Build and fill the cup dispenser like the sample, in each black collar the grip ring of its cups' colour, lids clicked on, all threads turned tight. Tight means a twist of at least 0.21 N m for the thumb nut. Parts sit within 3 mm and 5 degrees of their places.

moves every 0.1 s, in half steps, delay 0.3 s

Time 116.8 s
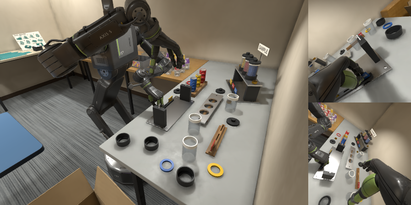C531 R506549396500600500580500560096t515488623i522606624m504606625r487595623l472600605e421531378 L496629446510599490421514560000t515458623i524447625m506448624r490457556l478458551e514592530

Rr501498486
Rr500500498l500500493
Rt500505501i500493501m500494500r500500497l500500497 Lt505461476i494525486m498523484
Rt500512501i500485501m500488500 L500498503t501485494i498509496m499509495
Rt500512501i500486501m500488500 Lt500501500i500499500m500499500
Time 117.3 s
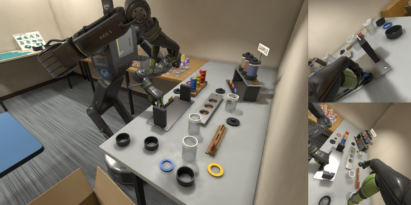C531 R506549396500600500580500560096t515488623i524605624m506606625r490540570l479539562e421531378 L496629446510599490421514560000t515458623i524447625m506448624r490457556l478458551e514592530

Rt500513500i500489500m500488500 L500496503t500503500i500497500m500497500
R501498502500502500500t500512500i500489500m500488500 L500492503t500504500i500495500m500495500
R513510497500510500500t500513500i500489500m500488500 L500472503t500508500i500491500m500491500r500502504l501501504
R526522491500520500500t500513500i500489500m500488500 L504450505498502501500t500508501r500501503l500501503e515482493
R537532485500528500500t500511500i500488500m500488500 L519430520500506500500t500505501i500495500r500502507l501502506e534470506
